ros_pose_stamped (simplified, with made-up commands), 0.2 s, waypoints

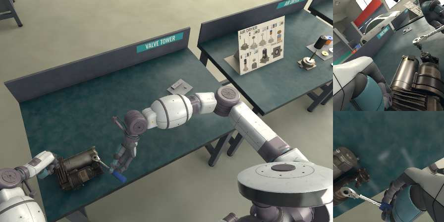R 631 326 132, -34 88 -33, -3 -36 -93, 12, tips 22 41 153, 34 71 154, 9 76 154. L 812 538 97, 12 -16 -98, -55 81 -20, 0, tips 30 -55 100, 25 -63 154, 8 -54 93. Base. Camera 209 401 1134, 45 -37 -81, -58 -81 5
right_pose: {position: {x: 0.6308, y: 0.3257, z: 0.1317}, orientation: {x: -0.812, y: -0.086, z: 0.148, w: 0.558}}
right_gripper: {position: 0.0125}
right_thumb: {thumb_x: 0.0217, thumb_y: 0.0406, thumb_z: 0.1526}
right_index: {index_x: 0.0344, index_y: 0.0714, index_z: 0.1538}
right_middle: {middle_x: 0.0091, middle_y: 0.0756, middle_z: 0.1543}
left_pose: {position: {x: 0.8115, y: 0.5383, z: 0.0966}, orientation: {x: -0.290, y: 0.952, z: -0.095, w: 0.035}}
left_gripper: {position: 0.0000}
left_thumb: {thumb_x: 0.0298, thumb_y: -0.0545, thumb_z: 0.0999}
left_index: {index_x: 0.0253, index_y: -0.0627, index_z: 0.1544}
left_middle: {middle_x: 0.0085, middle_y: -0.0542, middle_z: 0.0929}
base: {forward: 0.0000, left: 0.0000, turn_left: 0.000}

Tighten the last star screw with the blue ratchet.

right_pose: {position: {x: 0.6545, y: 0.2964, z: 0.1267}, orientation: {x: -0.785, y: -0.215, z: 0.252, w: 0.523}}
right_gripper: {position: 0.0001}
right_thumb: {thumb_x: 0.0371, thumb_y: 0.0881, thumb_z: 0.1278}
right_index: {index_x: 0.0315, index_y: 0.0580, index_z: 0.1483}
right_middle: {middle_x: 0.0068, middle_y: 0.0470, middle_z: 0.1373}
left_pose: {position: {x: 0.8131, y: 0.5394, z: 0.0754}, orientation: {x: -0.290, y: 0.953, z: -0.085, w: 0.029}}
left_thumb: {thumb_x: 0.0297, thumb_y: -0.0543, thumb_z: 0.0998}
left_index: {index_x: 0.0244, index_y: -0.0684, index_z: 0.1553}
left_middle: {middle_x: 0.0082, middle_y: -0.0540, middle_z: 0.0925}
base: {forward: 0.0000, left: -0.0001, turn_left: 0.000}
